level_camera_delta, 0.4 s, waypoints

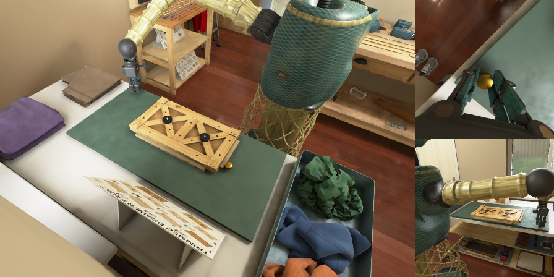R -357 776 1024, 0 100 -1, 1 -1 -100, 29. Base. Camera 825, 5 76 65, 100 -7 0

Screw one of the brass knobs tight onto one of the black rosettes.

R510440490500500500471 B500500500
